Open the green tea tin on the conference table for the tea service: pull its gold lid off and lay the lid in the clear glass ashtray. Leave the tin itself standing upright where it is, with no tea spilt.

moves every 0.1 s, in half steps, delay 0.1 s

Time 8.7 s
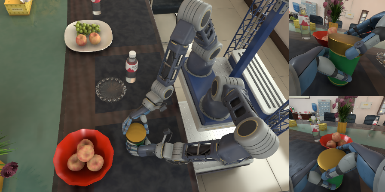C556 R512722351501569428400495493081t513492604i520589604m503587605r489583602e558626427 L513741349451550571583504555072t514504605i518420605m504420605r489424602e601653319

R500486500 Lt498466501r501505500
R500480500
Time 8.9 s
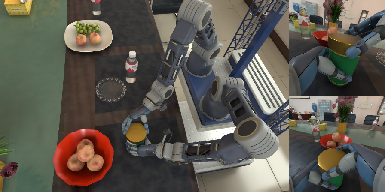C556 R512722351501569428400495493081t512493604i520589604m503587605r489583602e558625427 L512741349450550571583504555072t515505605i518420605m504420605r489425602e601653319

R502474500t503534502i496476504r502496500 Lt495466501r501505500
R502470502i496487502m502482500r502494501 Lt492466500
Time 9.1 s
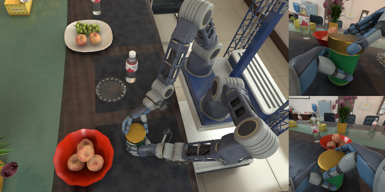C556 R512720351501569428400494493077t511495604i520581607m502588605r488584602e559625428 L512741349451550571583504555072t517505605i518420605m504420605r490425602e601653319

R502466502i496493500r502493501
R500464502i497496500m503480500r502492501
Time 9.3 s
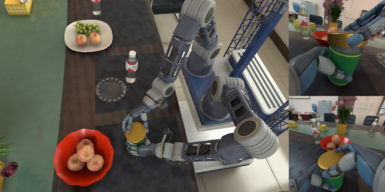C556 R512717351501569428400495493073t514496605i519575608m501588605r489584602e561623429 L512741349451550571584504555072t514505605i518420605m504420605r490425602e601653319

R496470511500502500500
R491476525500506500500t498531501i497497500 L502500500
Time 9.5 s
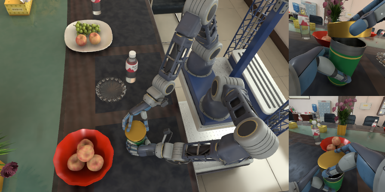C556 R511713351501569428400495493072t514496605i519574608m501588605r489584602e563621431 L513741349451550571584505555072t511505605i519421605m504420605r490424602e601654319

R483484543502518500500 Lt499466501i498521500
R476486556502530500500 L502498500
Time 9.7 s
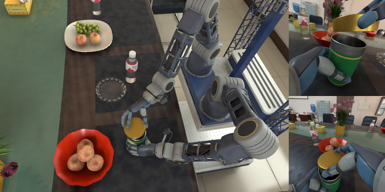C556 R510711354499569428400495496073t514496605i519574608m501588605r489584602e564620433 L513741349451550571584505555072t511505605i519421605m504420605r490424602e601654319

R475492562502534502500
R475496562502536502500 Lt501466501
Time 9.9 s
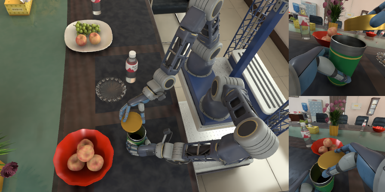C556 R507710361490570429401494508073t514496605i518574608m501588605r489584602e567618434 L513741349451550571584505555072t511505605i518421605m504420605r490424602e601654319

R475500562502536500500t497531501i497498500m504480500r502492501
R475504562500536500500
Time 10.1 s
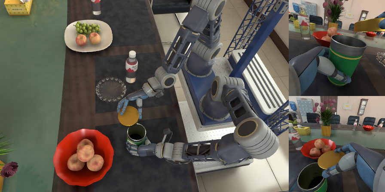C556 R503710367480570431403494521073t514496605i518574608m501588605r489584602e570617434 L513741349451550571584505555072t511505605i518421605m504420605r490424602e601653319

R473508562502536502500
R473508560502536500500
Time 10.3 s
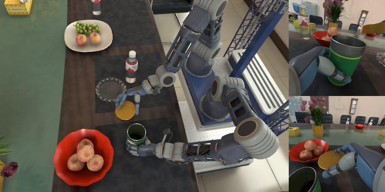C556 R500711374472570434406494534073t513496605i518574608m502588605r489584602e571617434 L513741349451550571584505555072t511505605i518421605m504420605r490424602e601654319

R475510560502536500500
R473512560502536502500
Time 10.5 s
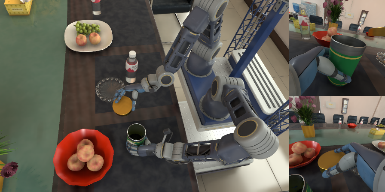C556 R497712380463570439412493546073t513496605i518574608m502588605r489584602e571617433 L513741349451550571584505555072t511505605i518421605m504420605r490424602e601654319

R473514558502536502500 Lt502466501m499514499
R473516558502536500500
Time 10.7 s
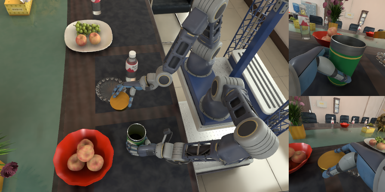C556 R493714387455570445419492558073t513496605i518574608m502588605r489584602e570618432 L513741349450550571584505555072t511505605i518421605m504420605r490424602e601654319

R473518558502536500500
R473520558502536500500t498530501i496499500m504479500r502491501
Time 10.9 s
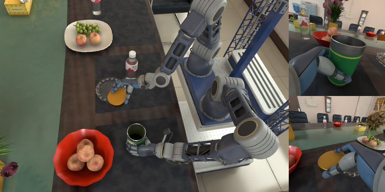C556 R490716393448571452427492568073t512496605i518574608m502588605r489584602e569619430 L513741349450550571584505555072t512505605i518421605m504420605r490424602e601654319

R474524556502536500500
R474526554500536502500
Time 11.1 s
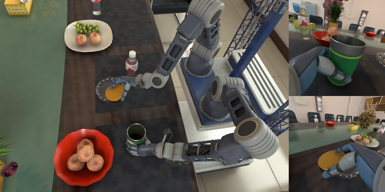C556 R487718399442571460437492577073t512496605i518574608m502588605r489584602e567621428 L513741349450550571584505555072t512505605i518421605m503420605r490424602e601654319

R474528554500536502500
R477530552502534500500
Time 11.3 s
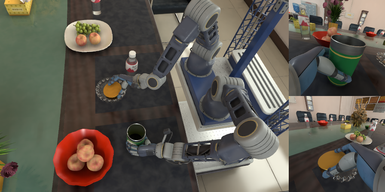C556 R484721405437571468447491585073t512496605i518575608m502588605r489584602e564623426 L513741349450550571584505555072t512505605i518421605m503420605r490424602e601654319

R477534550502532500500
R477536548502530502500e467536471
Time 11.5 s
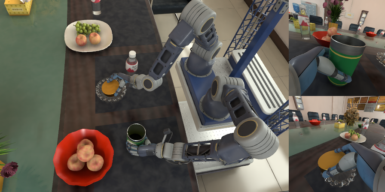C556 R481725411433571477458491590073t512496605i518575608m502588605r489584602e561626423 L513741349450550571584505555072t512505605i518421605m503420605r490424602e601654319

R479536541502520502500
R485532532500506500500
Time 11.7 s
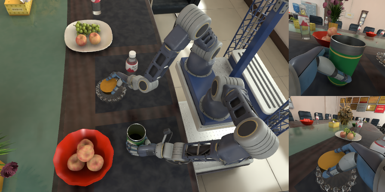C556 R478729416431570484468490594073t512496605i518575608m502588605r489584602e557630420 L513741349450550571584505555072t512505605i518421605m503420605r490424602e601653319

R491526525
R495518515t498529501i495499500m505478500r502490501
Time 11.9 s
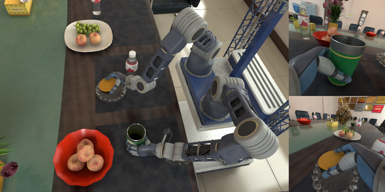C556 R477732419431571485469490595073t512496605i518575608m502588605r489584602e554632419 L513741349450550571584505555072t512505605i518421605m503420605r490424602e601653319

R498508508
hold
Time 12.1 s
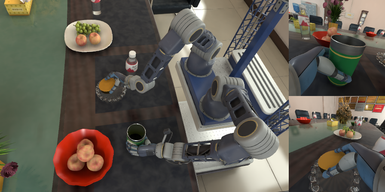C556 R476734421431571485469490594073t512496605i518575608m502588605r489584602e553634419 L513741349450550571584505555072t512505605i518421605m503420605r490424602e601653319

hold
hold
R502500500500500502500
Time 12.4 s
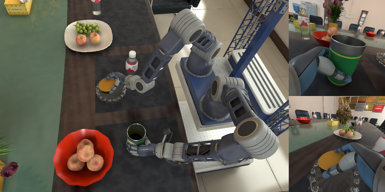C556 R476734421431571484469490594073t512496605i518575608m503588606r489584602e552634419 L513741349450550571584505555072t512505605i518421605m503420605r490424602e601653319

R504504499499500506500
R508508500500500508500
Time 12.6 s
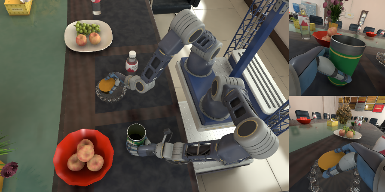C556 R476735421430570484469490594073t512496605i518575608m503588606r489584602e552634418 L513741349450550571584505555072t512505605i518421605m503420605r490424602e601654319

R508510500500500510500
R508508500498500510500m504477500r502489502
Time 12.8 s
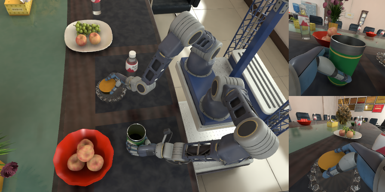C556 R477736420428568484469489594073t512496605i518575608m503588606r489584602e552635417 L513741349450550571584505555072t512505605i518421605m503420605r490424602e601654319

R509508498498498510500
R506508499500498508500
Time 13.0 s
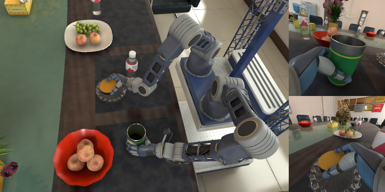C556 R478736420426565484469489595073t512496605i518575608m503588606r489584602e552637415 L513741349450550571584505555072t512505605i518421605m503420605r490424602e601653319

R504510501
R502510502t499528501r503490501
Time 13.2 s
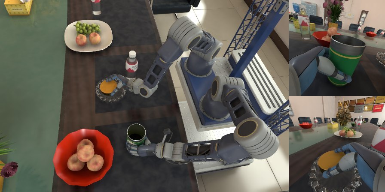C556 R478738420424563483469487594073t512496605i518575608m503588606r489584603e551638414 L513741349450550571584505555072t512505605i518421605m503420605r490424602e601653319

R502510500 Lt502467501i498522499
R502510500
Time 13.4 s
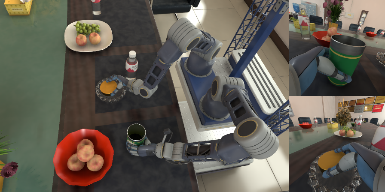C556 R478739420424563483469487594073t512496605i518575608m503588606r489584603e551639413 L513741349450550571584505555072t512505605i518421605m503420605r490424602e601653319

R502510500
R502508502
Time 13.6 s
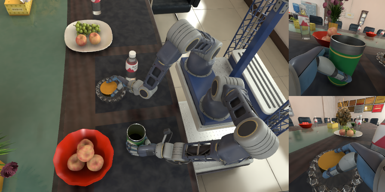C556 R478740420424563483469487594073t512496605i518575608m503588606r489584603e550640413 L513741349450550571584505555072t513505605i517421605m503420605r490425602e601653319

R502508502
R502510500
